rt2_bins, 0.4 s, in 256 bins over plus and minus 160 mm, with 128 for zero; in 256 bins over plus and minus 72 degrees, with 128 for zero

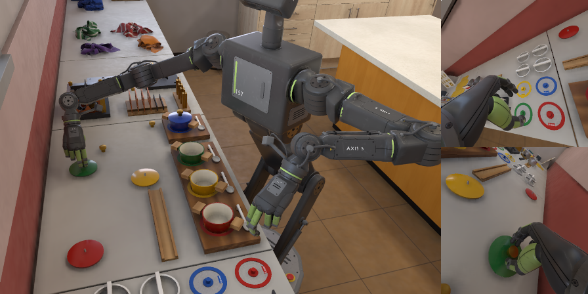R 511 -442 44, -1 0 -100, 42 91 0, 34, tips 15 22 124, 24 71 125, 7 72 125, -10 40 66, -22 39 60. L 386 335 230, 0 1 -100, -100 0 0, 52, tips 15 -13 124, 24 -81 126, 6 -80 125, -10 -40 66, -22 -39 60. Base. Camera 969 759 936, -58 -59 -56, -73 68 4

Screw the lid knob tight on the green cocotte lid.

0 129 127 129 128 128 128 182 129 130 128 128 127 128 128 127 128 128 128 128 128 128 128 128 128 128 128 128 128 116 128 128 128 128 128 128 128 128 128 128 128 128 128 128 128 128 128 128
